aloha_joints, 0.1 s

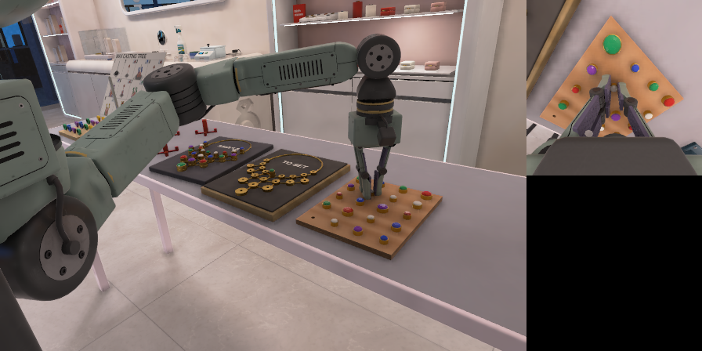R joints -8 104 85 87 76 95 80, 671 -332 29, 0 0 -100, 34 -94 0, 11. Torso joints 577. Base. Camera 23 -373 346, 85 35 -40, 35 -93 -9
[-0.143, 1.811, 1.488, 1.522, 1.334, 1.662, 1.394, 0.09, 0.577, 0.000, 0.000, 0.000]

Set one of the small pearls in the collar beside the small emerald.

[-0.143, 1.811, 1.488, 1.522, 1.334, 1.662, 1.394, 0.00, 0.577, 0.000, 0.000, 0.000]
